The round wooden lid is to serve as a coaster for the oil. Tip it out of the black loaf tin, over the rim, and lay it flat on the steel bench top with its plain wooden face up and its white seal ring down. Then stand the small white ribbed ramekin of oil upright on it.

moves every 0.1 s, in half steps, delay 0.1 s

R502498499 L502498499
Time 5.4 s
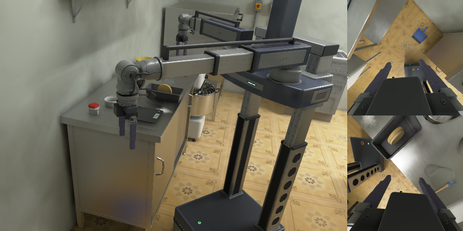C527 R523636731500600500449500586080e536573709 L471635458500600500449500586080e492573471

R493498492499504503500
R481498483497512506496
R469496472494520510500
R460496465493526513493
R456494460494528515500
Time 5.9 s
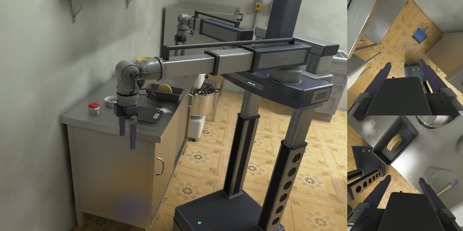C527 R518636727495600497458500591076e535573708 L471635459500600500449500586080e492573471

R452494458495530516497
R449492457496532518500
R450492459494532519500 L499500498
R450490459496532518500
R451488461499532519495
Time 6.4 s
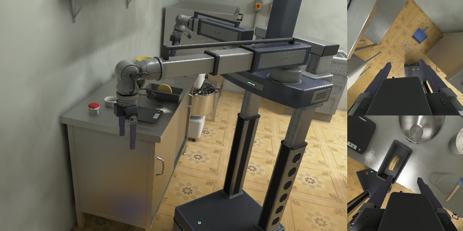C527 R506634717481598497482500598070e533573699 L471635458500600500449500586080e492573471

R451486461499532519500
R451486461499530519497
R452484462501530518500 L502498499
R457484467502528517500
R463486470501524515500
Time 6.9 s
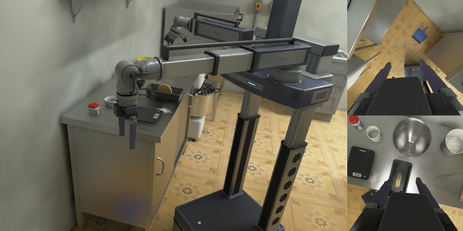C527 R492631707464593505514500599062e532573686 L471636458500600500449500586080e492573471

R471488477501518511500
R481490485502512508500
hold
hold
R502498499
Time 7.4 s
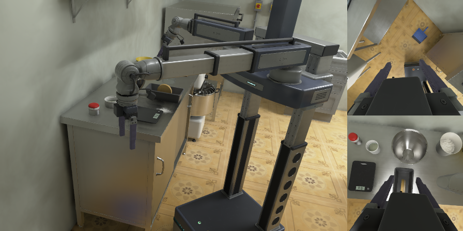C527 R487630703458590511525500597062e531573679 L471636458500600500449500586080e492573471

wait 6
R502504499e500506500 L502506499e500506500
R502516499e500518500 L502516499e500518500
R501530497e500530500 L502530499e500530500
R501540497e497540499 L499540498e500540500
R502550499e496544500 L499550498e500544500
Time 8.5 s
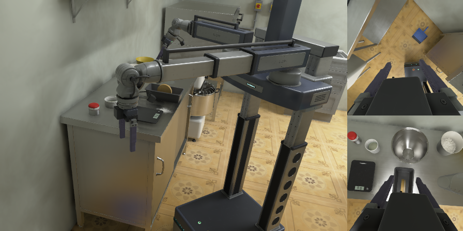C527 R487633702458590511525500597062e531576679 L471639458500600500449500586080e492576471

R500558500e490546503 L500558500e500546500
R500558500e490546503 L502558499e500546500
R500554500e496546502 L502556499e500546500
R502554499e498546501 L502558499e500546500
R502552499e500546500 L502558499e500546500
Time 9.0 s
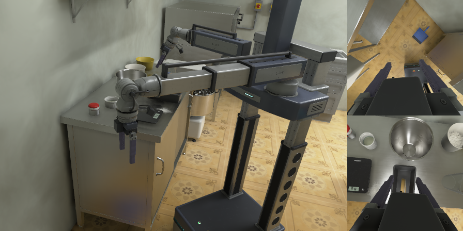C527 R487646702460591510525500597062e530589679 L471651458500600500449500586080e492589471

R502556499e498546501 L500560500e500546500
R500554500e498546501 L500558500e500546500
R500554500e498546501 L500560500e500546500
R502552499e500546500 L502556499e500546500
R502554499e498546501 L502558499e500546500
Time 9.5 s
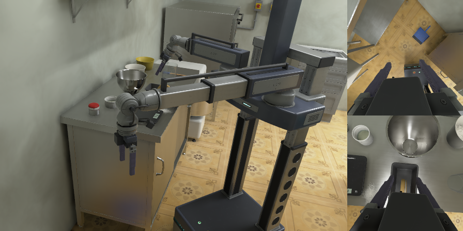C527 R487657702460591510525500597062e530601679 L471663458500600500449500586080e492601471

R502554499e498546501 L501558497e500546500
R500554500e498546501 L499558498e499546498
R500552500e498546501 L500556500e500546500
R500546500e504546498 L502550499e500546500
R502536499e507540496 L502540499e500540500
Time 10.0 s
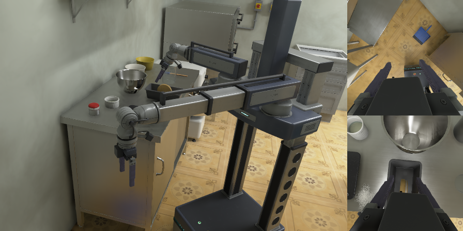C527 R487671702460591510525500597062e530614679 L471676458500600500449500586080e492614471

R502520499e505524497 L502522499e500524500
R501504497
hold
hold
hold
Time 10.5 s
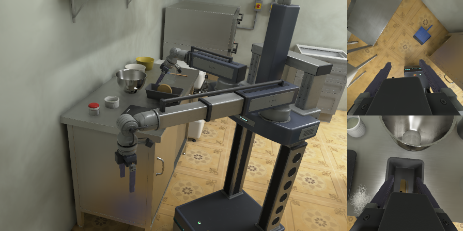C527 R487676702458590511525500597062e531619678 L471682458500600500449500586080e492619471

R512504498499500494500
R524508494496500489500
R535512490495500482500
R542514489496500480500
R543512488495500478500
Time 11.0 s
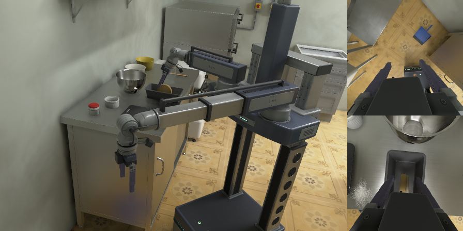C527 R491678701465593509525500597062e531619679 L471682458500600500449500586080e492619471

R542510489496500480483
R536508492495500482500
R526504493497500486500
R514502497
hold
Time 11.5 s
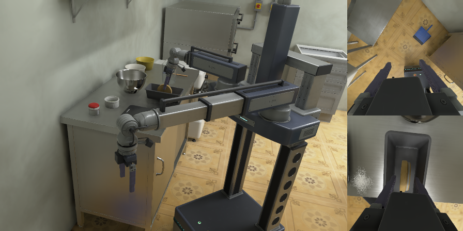C527 R500681699481598505525500597051e531619679 L471682458500600500449500586080e492619471

R502498499
R502498499500500500460
R502498499500500500460
R502498499500500500464
hold
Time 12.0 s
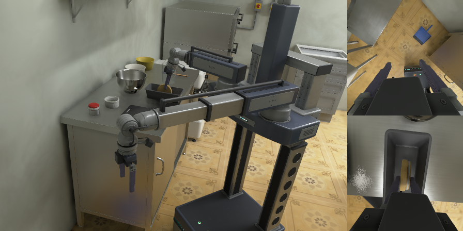C527 R501681699482598505525500597025e531619678 L471682458500600500449500586080e492619471

hold
hold
R496496502494506506500
R494494506490510510500
R491490509484514516500
R491486512481518519500
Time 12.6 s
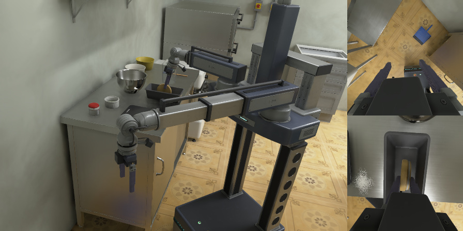C527 R500680699478598502528504596024e532619680 L471682458500600500449500586080e492619471

R491484512477520520500
R491480512476520518500
R490478515476520518500
R491476516476520518500
R492474518475522516500
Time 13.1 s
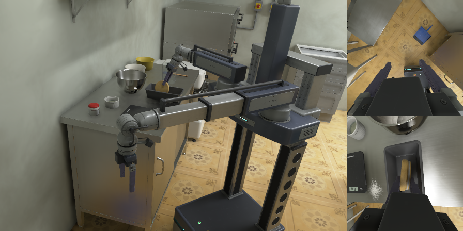C527 R498677702463592489540526588024e537619690 L471682458500600500449500586080e492619471

R491472521475524516500
R489472522474524514500
R488472525475524513500
R488472529477526512500
R488472532477526512500
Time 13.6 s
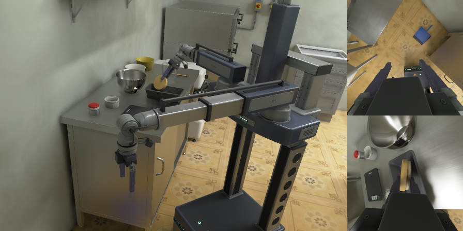C527 R495670709446581478552553567024e542619701 L471682458500600500449500586080e492619471

R486470533479528511500
R487472534481530511500
R488472536483532511500
R489474538483532511500
R490474540486534512500
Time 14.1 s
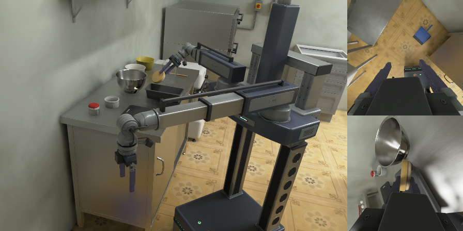C527 R492663718432571480560569540024e545619708 L471682458500600500449500586080e492619471

R491476541488534511500
R491478541491534512500
R491478541492534511500
R491480541494536510500
R493480542494536510500
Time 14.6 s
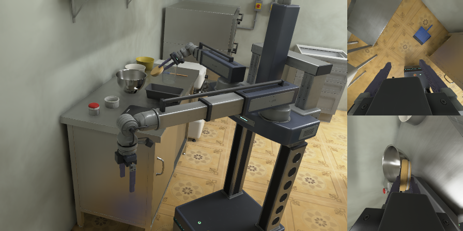C527 R489658729422562495561578514024e549619709 L471682458500600500449500586080e492619471

R493480542494536510500
R495482541494536510500
R496482539496534509500
R499484535498530508500
R500488530497524506500
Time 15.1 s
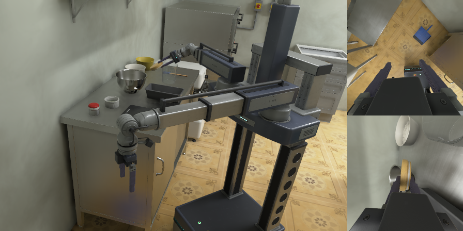C527 R487654740419555518555583491024e549619706 L471682458500600500449500586080e492619471

R500490521498518505500
R500492512499510503500
hold
hold
hold
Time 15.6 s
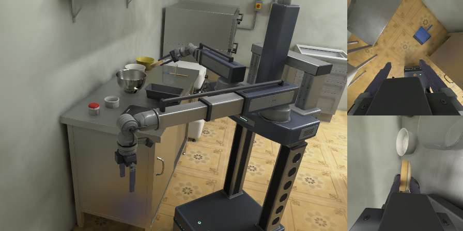C527 R487652745420553528550585482024e548619705 L471682458500600500449500586080e492619471

R501500497 L499502498
R501510497e501512497 L499512498e500512500
R501526497e499528498 L500526500e500528500
R502540499e499540498 L502542499e500540500
R500552500e498546501 L502554499e500546500
R500556500e496548500 L501560497e500548500
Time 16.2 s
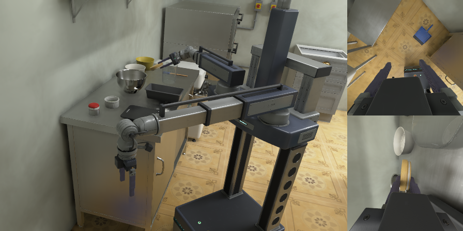C527 R487659745420553528550585482024e548624705 L471688458500600500449500586080e492624471

R501554497e497546499 L500560500e500546500
R501550497e499546498 L500558500e500546500
R502550499e499546498 L502560499e500546500
R500548500e500546500 L501558497e500546500
R502550499e499546498 L501560497e500546500
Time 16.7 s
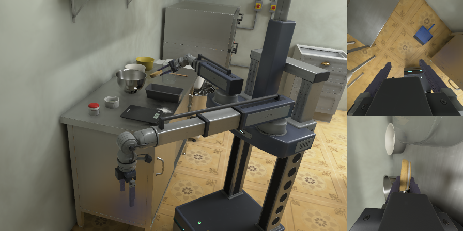C527 R487672745421554528551584482024e548637705 L471700458500600500449500586080e492637471

R501548497e499546498 L500556500e500546500
R501546497e501546497 L500556500e500546500
R500538500e504546498 L500546500e500546500
R500524500e504534498 L502534499e500534500
R502510499
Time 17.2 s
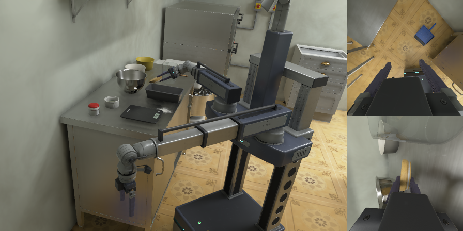C527 R487684745420553528550585482024e548649705 L471713458500600500449500586080e492649471

hold
hold
hold
L499500498
R500504500499500498500
R500510500499500494500
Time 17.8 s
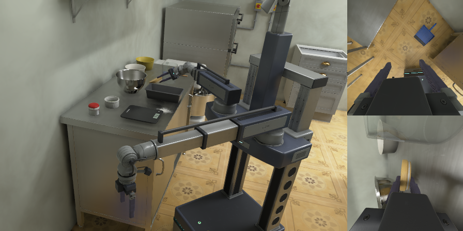C527 R487684745420553528550585482024e548651705 L471714458500600500449500586080e492651471

R499512498498500492500
R499510498499500494540
R499504498500500496540
R500500500500500500540
R502498499500500500540
